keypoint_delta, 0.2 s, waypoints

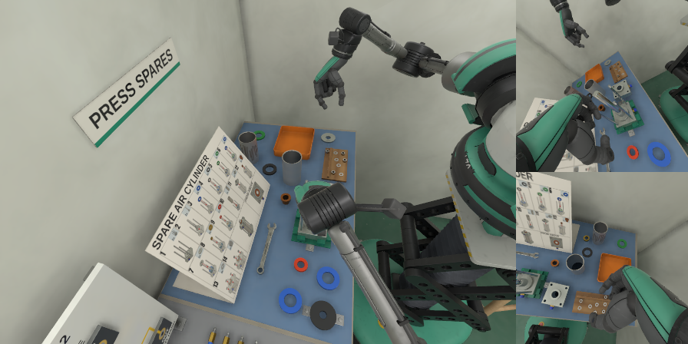R 187 450 675, 22 86 -46, -76 45 47, 26, tips 15 16 125, 15 70 126, 6 44 75, -10 40 67, -22 39 60. L 91 494 296, 0 100 0, -9 0 -100, 19, tips 17 -22 107, 17 -69 108, 6 -44 74, -10 -40 66, -21 -39 60. Base. Camera 729, -7 74 67, 100 10 0

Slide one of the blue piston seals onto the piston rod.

R470545450482423426518437414t500506499i500496500m500500499r501500499l500500500 L510580450506500504494500496t500497500i500503500m500501501r500500500l500500500 B500500500
